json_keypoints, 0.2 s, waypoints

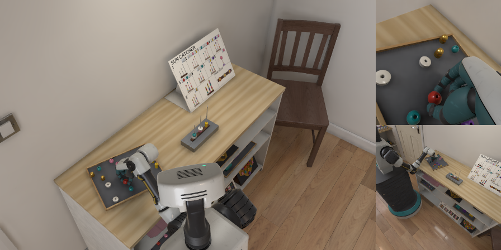R 567 -121 822, -5 13 -99, 94 33 0, 9, tips 15 30 125, 15 63 125, 6 44 67, -9 40 59, -21 40 54. Base. Camera -230 302 2063, 49 -50 -72, -71 -70 0
{"arm": {"points": [572.7, -136.7, 941.0, 553.4, -126.1, 822.1, 580.6, -116.6, 822.0], "thumb": [15.1, 29.6, 124.5], "index": [15.2, 63.0, 125.4], "middle": [6.3, 43.8, 66.8], "ring": [-9.4, 39.8, 58.8], "little": [-21.1, 39.7, 53.6]}, "base": [0.0, 0.0, 0.000]}

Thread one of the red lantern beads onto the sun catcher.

{"arm": {"points": [571.6, -158.0, 957.2, 556.6, -145.8, 838.4, 575.5, -139.3, 838.3], "thumb": [15.2, 38.2, 122.1], "index": [16.4, 55.0, 123.6], "middle": [6.3, 43.8, 64.3], "ring": [-10.4, 40.8, 57.3], "little": [-21.0, 40.8, 51.9]}, "base": [0.1, 0.0, 0.000]}
